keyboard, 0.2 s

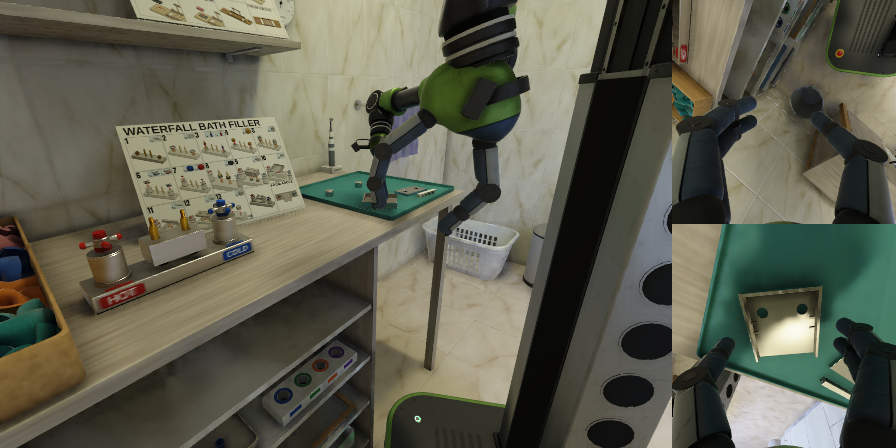R 125 251 961, 0 100 2, 16 -2 99, 112, tips 0 -65 146, 12 64 147, -12 64 147. L 84 112 332, -37 93 8, 90 38 -20, 60, tips 0 39 145, 12 -38 146, -12 -38 146. Base. Camera 314, -1 36 93, 100 2 0

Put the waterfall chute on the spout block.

R> d1 f9 w1
